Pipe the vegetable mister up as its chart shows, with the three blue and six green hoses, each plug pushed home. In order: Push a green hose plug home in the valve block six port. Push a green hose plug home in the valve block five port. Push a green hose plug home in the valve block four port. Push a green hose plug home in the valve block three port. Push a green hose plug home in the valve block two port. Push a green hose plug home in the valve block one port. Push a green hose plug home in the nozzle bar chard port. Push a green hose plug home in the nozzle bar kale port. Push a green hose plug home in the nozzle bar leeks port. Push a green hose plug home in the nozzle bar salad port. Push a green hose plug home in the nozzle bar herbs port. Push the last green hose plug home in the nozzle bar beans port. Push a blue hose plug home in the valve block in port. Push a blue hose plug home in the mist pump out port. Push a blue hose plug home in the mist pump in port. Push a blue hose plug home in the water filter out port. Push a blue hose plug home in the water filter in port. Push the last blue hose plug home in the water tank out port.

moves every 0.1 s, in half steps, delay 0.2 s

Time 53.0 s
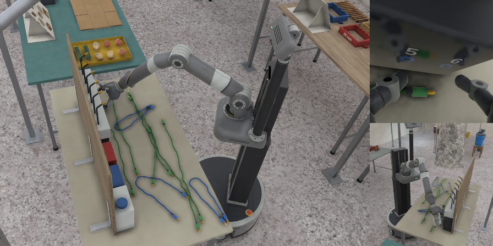C547 R401905658430571504467463587070t500453675i530624657m500546677r470624657e517787626

R511510504t500499500
R523508510
R541508517t500497500
R553506523
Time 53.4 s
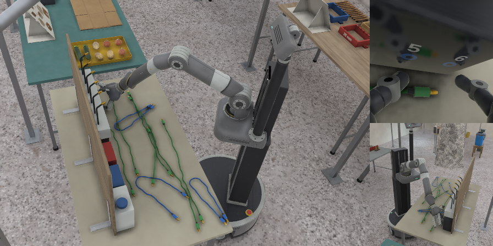C547 R402906658429571503467463587068t500455674i530624657m500546677r470624657e516789626

R557506525t500496501
R557506525t500495501
R558506523e514480505
R557506522e513480507
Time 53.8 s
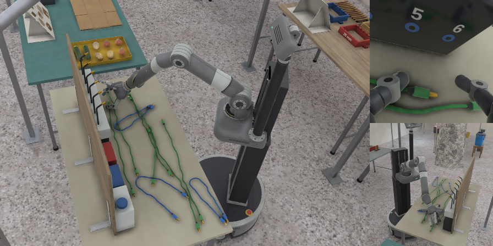C547 R413906662429571503467463587068t500454674i530624657m500546677r470624657e518785625

R550502520t500495501
R538492516
R520468510t500496500
R505442504t500499500
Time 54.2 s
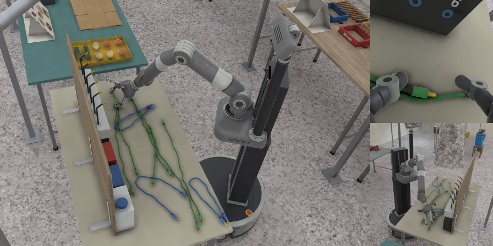C547 R424906666429571503467463587071t500452675i530624657m500546677r470624657e521780626

R499438498t500502500
R499448498
R500468500
hold
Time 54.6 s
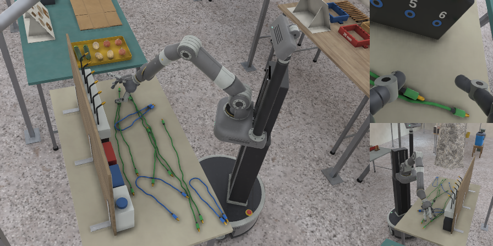C547 R425894667430571504467462587073t500450675i530624657m500546677r470624657e526773626

Rt500501499
R498500501t500501499
hold
Rt500503496m500497496
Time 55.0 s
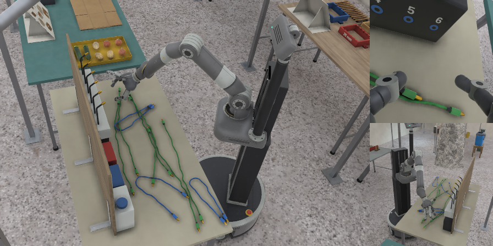C547 R425892667430571504467463587071t500452675i530624657m500546677r470624657e529770626

R500500497500504500500t500508491m500489484
R500498497499510498500t500512485m500488484
R499496496498520497500t500511487m500490489
R501494494498528494500t500508491m500490496
R501494492498532494500m500494499
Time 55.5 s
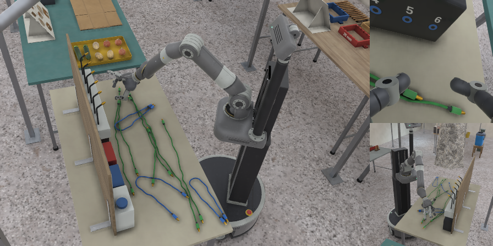C547 R425892667430571506470463588052t500460667i530624657m500535664r470624657e529770625

R501494492498534494500t500502499m500495500
R501496492497536492500t500502501m500496500
R500494493495536494500t500505502
R501494494496536495500i500500501m500498499
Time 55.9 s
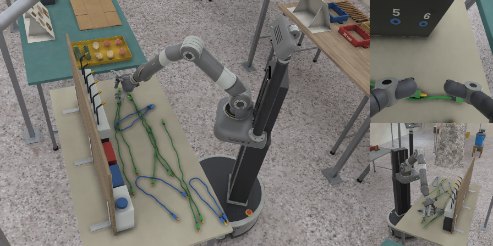C547 R425890666436574520490466594035t500469656i530624657m500527660r470624657e529768618

R501496492496536495500t500509497i500497503m500491495r500496504
R500498490495536494500t500499500i500500501m500499500r500501500
R501500492495534494500t500504498i500496503m500491497r500497503e493510490
R501500494495534494500t500499501i500501499m500504502r500501499
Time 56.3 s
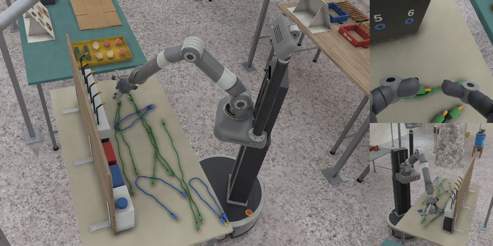C547 R426889665447578533515470594025t500474657i530624657m500522659r470624657e529767615

R500500490494534495500t500500501m500504502
R502500493495536496500i500503498e487514503
R502502493495536496500r500503497
R500500493493534498500e487516513
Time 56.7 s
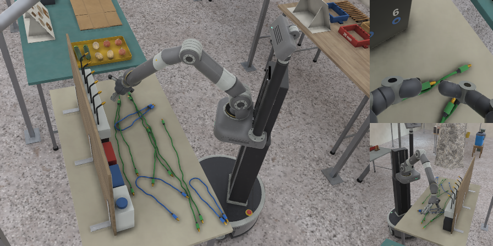C547 R426889663460581542538473589023t500475657i530623658m500521659r470623659e527770614

R498500491493534498500
R501500494493534498500e486520518
R501502492493534498500
R501500494492534499500e486524521
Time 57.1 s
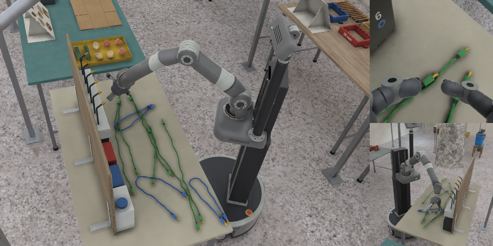C547 R427889662473584547561477576025t500474658i530625657m500523660r470623659e524773615

R501500492492534499500e487524525
R501502494493534500500e484526522
R500508493493534500500e482530519
R500514493493534500500e482534519
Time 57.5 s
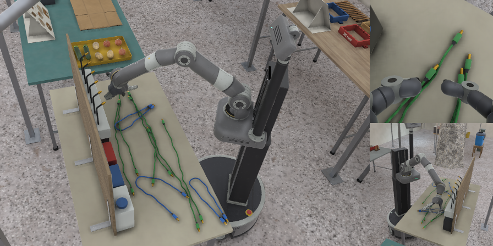C547 R428890660487587547578480559026t500474658i530625657m500523660r470622659e521778620

R501520494493534500500e480538520
R501524494491534502500e480540520
R501526494492534503500e483538521
R501524492494534502500e485538519
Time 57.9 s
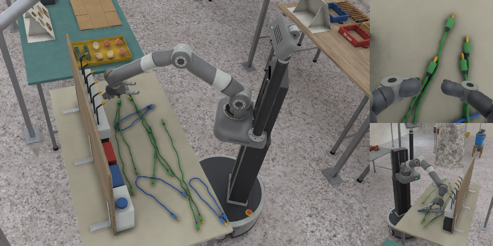C547 R428893658498590544591484537026t500474658i530625657m500523660r470622659e517786624

R501522492494532502500e486536518
R500518497495526504500e491528514
R502512499497516502500e496518511
R500506497498508501500
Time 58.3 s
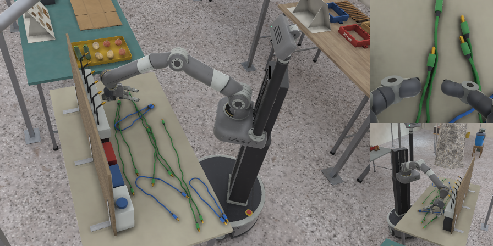C547 R428898656507592538598487513026t500474658i530625657m500523660r470622659e514794628

hold
hold
hold
R502514516494502499500e500512523
